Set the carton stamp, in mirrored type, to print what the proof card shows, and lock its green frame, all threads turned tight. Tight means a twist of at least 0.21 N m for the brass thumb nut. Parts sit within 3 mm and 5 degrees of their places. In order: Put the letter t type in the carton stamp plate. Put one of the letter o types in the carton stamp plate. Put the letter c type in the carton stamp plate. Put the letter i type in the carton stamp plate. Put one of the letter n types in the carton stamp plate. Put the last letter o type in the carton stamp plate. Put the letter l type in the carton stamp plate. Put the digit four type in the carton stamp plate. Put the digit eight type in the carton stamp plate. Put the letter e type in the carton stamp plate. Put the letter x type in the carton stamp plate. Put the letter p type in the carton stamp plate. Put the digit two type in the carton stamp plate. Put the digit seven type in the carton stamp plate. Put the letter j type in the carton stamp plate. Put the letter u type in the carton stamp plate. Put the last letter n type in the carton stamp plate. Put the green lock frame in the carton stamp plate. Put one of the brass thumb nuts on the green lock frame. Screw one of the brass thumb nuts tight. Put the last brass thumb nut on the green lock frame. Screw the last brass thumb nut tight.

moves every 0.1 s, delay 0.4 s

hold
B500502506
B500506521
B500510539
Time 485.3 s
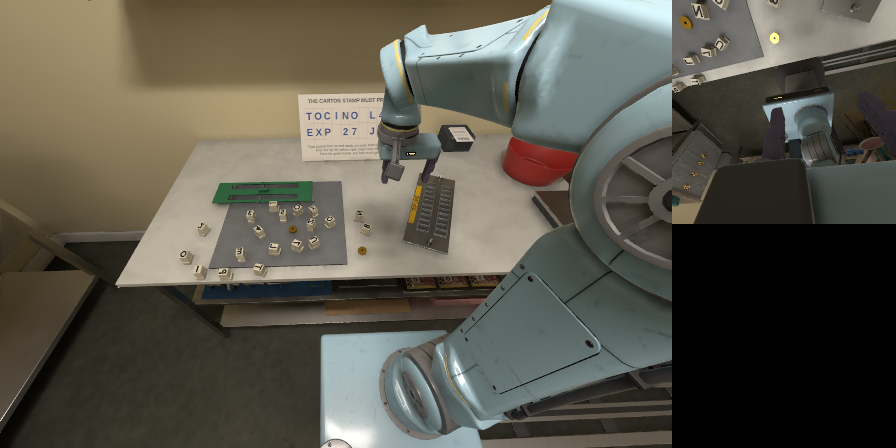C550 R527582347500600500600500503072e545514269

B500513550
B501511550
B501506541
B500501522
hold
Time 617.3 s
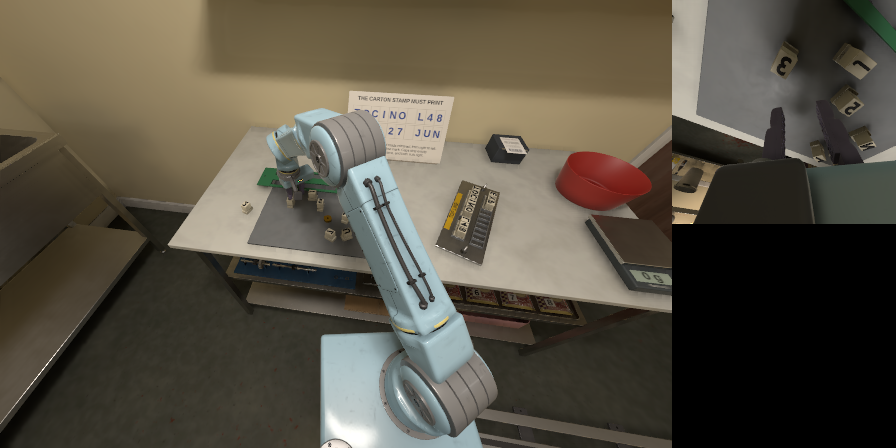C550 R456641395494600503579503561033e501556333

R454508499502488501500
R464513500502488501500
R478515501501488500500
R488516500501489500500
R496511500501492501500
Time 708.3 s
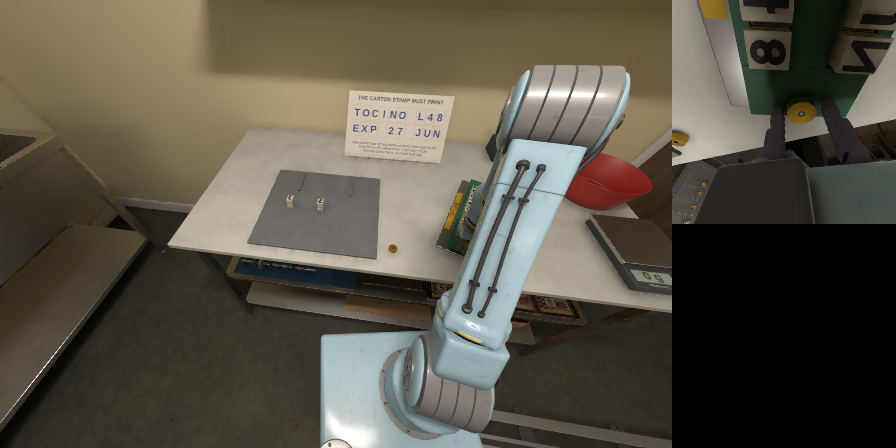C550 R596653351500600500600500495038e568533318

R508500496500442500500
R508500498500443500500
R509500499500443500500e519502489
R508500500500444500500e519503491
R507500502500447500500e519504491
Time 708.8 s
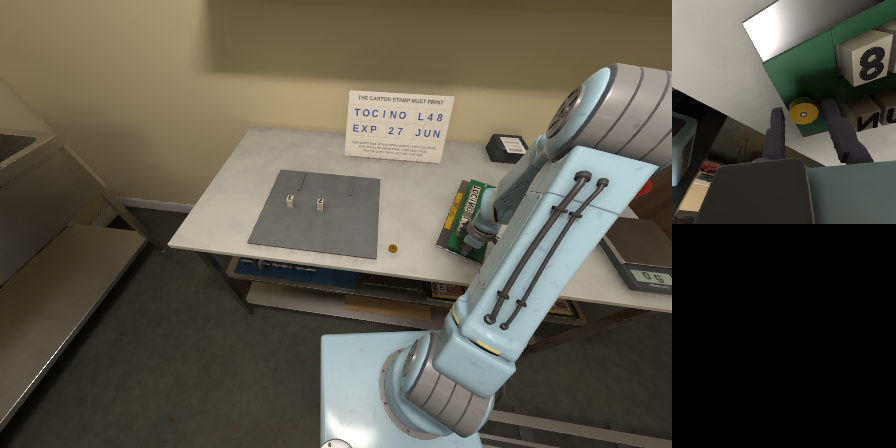C550 R598653348500600500550500587038e579532310

R504501504500467500500e512504496
R500502505500488500486
R498501504
hold
hold
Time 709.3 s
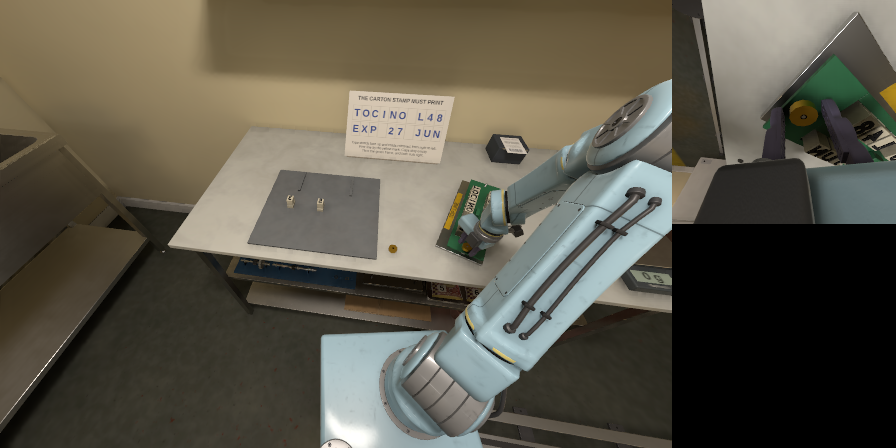C550 R602653348500600500452500588038e588534306

R500500499500501500495
hold
R500500499500504500500
R498501498500525501500
R496501497500547501500
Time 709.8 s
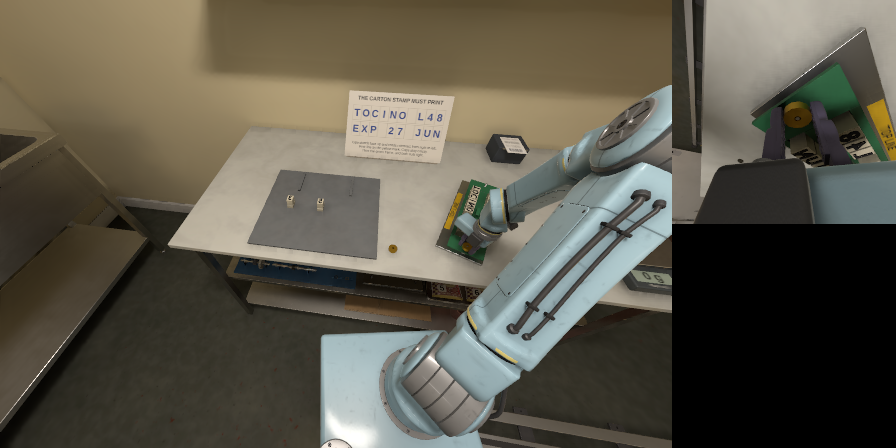C550 R602654349501600500448500586027e588534306

R495500497500556500500
R495500498500557500500
R494500499499559500500
R495500500499559500500
R496500501499558500500
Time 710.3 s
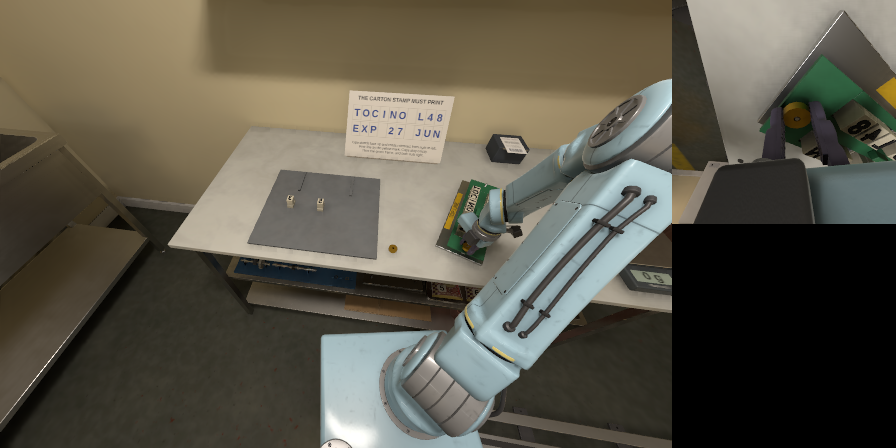C550 R600654349500600500493500600026e584533309

R497500502499559501500
R497500502500560501500e478502515
R498501503499559500500
R499501503499558500500
R501501503499559501500
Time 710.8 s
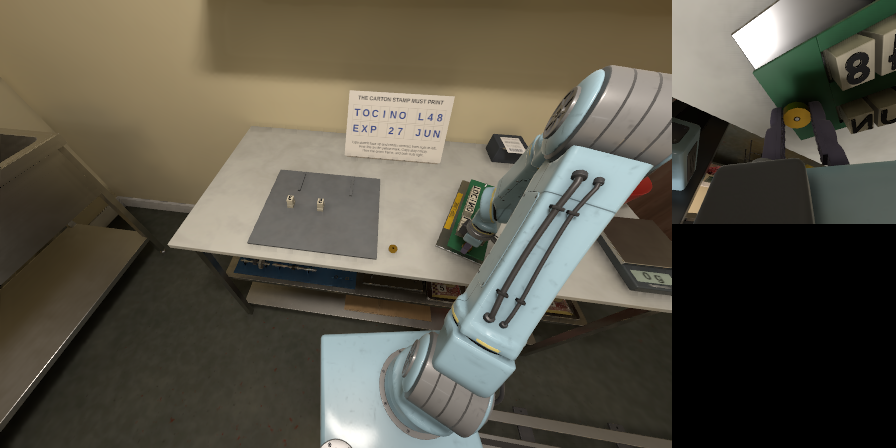C550 R597654350500600500585500552026e573533315

R502501503499559501500
R503501503499559501500
R504501502500560501500
R505501501500560501507
R505501500500558501500
